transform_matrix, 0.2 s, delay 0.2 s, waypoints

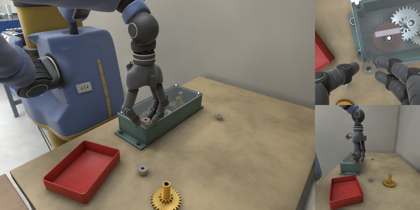R 595 -104 925, 0 -1 -100, 24 97 -1, 30, tips 0 -27 177, 15 25 178, -15 25 178. Base. Camera 1000 -501 1283, -58 65 -48, 74 67 0
matrix: -0.972 0.235 0.000 0.595 0.235 0.972 -0.010 -0.104 -0.003 -0.010 -1.000 0.925; gripper: 0.030; thumb: 0.000 -0.027 0.177; index: 0.015 0.025 0.178; middle: -0.015 0.025 0.178
base: 0.000 0.000 0.000

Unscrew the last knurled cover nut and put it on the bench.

matrix: -0.580 0.815 -0.002 0.592 0.815 0.579 -0.014 -0.102 -0.010 -0.009 -1.000 0.924; gripper: 0.018; thumb: 0.000 -0.019 0.177; index: 0.015 0.019 0.178; middle: -0.015 0.021 0.178
base: -0.001 0.000 0.000
